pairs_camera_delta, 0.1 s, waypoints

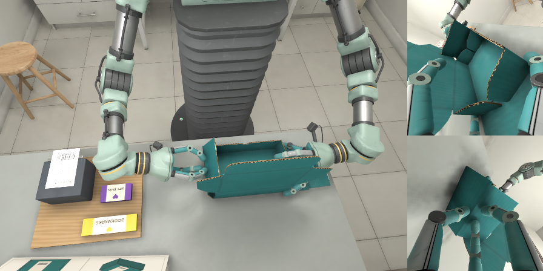R -9 88 651, 92 9 38, 37 -46 -80, 25, tips 0 -21 146, 18 10 147, -18 10 146. L 229 87 679, -96 22 17, 2 -56 83, 142, tips 0 95 138, 58 -34 149, -79 -47 140. Base. Camera 697, 1 -46 -89

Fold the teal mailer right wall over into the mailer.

R: position x=+21 y=-3 z=-2 rotation rx=+0.1 ry=+0.4 rz=-0.3 thumb thumb_x=+0 thumb_y=-1 thumb_z=-1 index index_x=+1 index_y=+0 index_z=+0 middle middle_x=+0 middle_y=+0 middle_z=+0 | L: position x=-1 y=+0 z=+3 rotation rx=-0.5 ry=-0.4 rz=+0.1 grip=-3 thumb thumb_x=+4 thumb_y=-14 thumb_z=+6 index index_x=+0 index_y=+0 index_z=+0 middle middle_x=+11 middle_y=+20 middle_z=+7
